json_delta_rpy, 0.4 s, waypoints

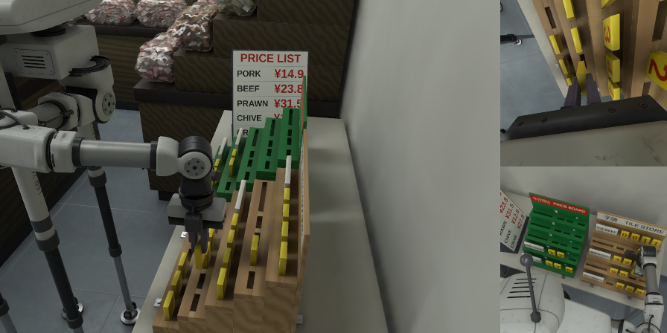R 600 -306 186, 0 -1 -100, 100 0 0, 11. Base. Camera 761 -900 783, -8 84 -54, 99 12 3

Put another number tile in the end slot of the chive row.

{"arm": {"position": {"x": -0.6, "y": 136.6, "z": 17.4}, "rotation": {"roll": 0.3, "pitch": -0.3, "yaw": 0.0}, "grip": 0.00}}
